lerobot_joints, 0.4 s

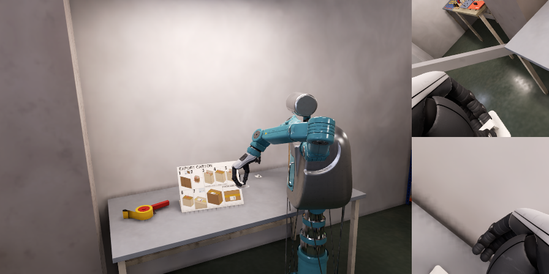R joints 51 95 -83 78 62 -35 73, 316 -732 895, -3 4 -100, 45 -89 -5, 34, tips 15 22 124, 21 71 125, 4 72 125. L joints 3 118 10 137 79 -68 85, 388 356 1136, -4 -2 -100, -89 -45 4, 7, tips 16 -35 124, 21 -58 125, 4 -57 125. Torso joints 353. Base. Camera 312 1550 1607, 18 -96 -21, -98 -18 -5
{"right_j1.pos": 50.9, "right_j2.pos": 95.0, "right_j3.pos": -83.5, "right_j4.pos": 77.8, "right_j5.pos": 61.5, "right_j6.pos": -35.0, "right_j7.pos": 73.0, "right_grip.pos": 36, "right_thumb_x.pos": 15.0, "right_thumb_y.pos": 22.3, "right_thumb_z.pos": 124.4, "right_index_x.pos": 20.7, "right_index_y.pos": 71.1, "right_index_z.pos": 125.3, "right_middle_x.pos": 4.2, "right_middle_y.pos": 71.6, "right_middle_z.pos": 125.1, "left_j1.pos": 3.1, "left_j2.pos": 118.1, "left_j3.pos": 9.8, "left_j4.pos": 136.5, "left_j5.pos": 78.8, "left_j6.pos": -67.6, "left_j7.pos": 84.7, "left_grip.pos": 7, "left_thumb_x.pos": 15.6, "left_thumb_y.pos": -35.5, "left_thumb_z.pos": 124.3, "left_index_x.pos": 20.7, "left_index_y.pos": -58.1, "left_index_z.pos": 125.1, "left_middle_x.pos": 3.7, "left_middle_y.pos": -57.0, "left_middle_z.pos": 125.2, "t1.pos": 352.5, "forward.pos": 0.0, "left.pos": 0.0, "turn_left.pos": 0.0}

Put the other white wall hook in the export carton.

{"right_j1.pos": 50.3, "right_j2.pos": 93.4, "right_j3.pos": -84.1, "right_j4.pos": 75.2, "right_j5.pos": 60.6, "right_j6.pos": -34.2, "right_j7.pos": 75.3, "right_grip.pos": 36, "right_thumb_x.pos": 15.2, "right_thumb_y.pos": 21.8, "right_thumb_z.pos": 124.0, "right_index_x.pos": 20.6, "right_index_y.pos": 71.3, "right_index_z.pos": 125.3, "right_middle_x.pos": 4.2, "right_middle_y.pos": 71.7, "right_middle_z.pos": 125.0, "left_j1.pos": 3.0, "left_j2.pos": 118.2, "left_j3.pos": 9.8, "left_j4.pos": 136.5, "left_j5.pos": 78.7, "left_j6.pos": -67.5, "left_j7.pos": 84.7, "left_grip.pos": 0, "left_thumb_x.pos": 15.9, "left_thumb_y.pos": -45.4, "left_thumb_z.pos": 121.3, "left_index_x.pos": 20.3, "left_index_y.pos": -52.2, "left_index_z.pos": 123.1, "left_middle_x.pos": 3.9, "left_middle_y.pos": -53.4, "left_middle_z.pos": 123.7, "t1.pos": 352.6, "forward.pos": 0.2, "left.pos": 0.1, "turn_left.pos": 0.0}
